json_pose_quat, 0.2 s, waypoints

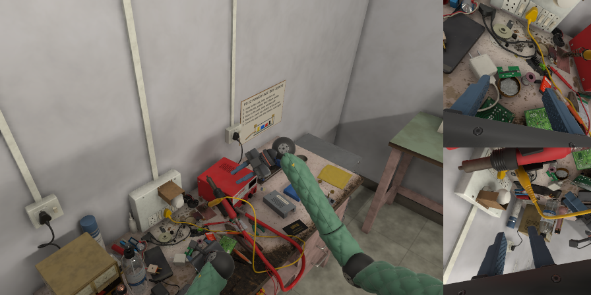R 911 -159 284, 31 80 -52, -87 2 -49, 32. L 824 65 93, 80 -5 -60, 13 -96 26, 76. Base. Camera 160 386 1095, 68 -43 -59, -54 -84 0
{"right": {"position": [0.911, -0.159, 0.284], "rotation": [0.469, -0.686, 0.537, 0.145], "gripper": 0.032}, "left": {"position": [0.824, 0.065, 0.093], "rotation": [0.087, 0.886, 0.116, 0.441], "gripper": 0.076}, "base": [0.000, 0.000, 0.000]}

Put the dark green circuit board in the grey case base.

{"left": {"position": [0.771, 0.076, 0.092], "rotation": [0.072, 0.911, 0.010, 0.405]}}
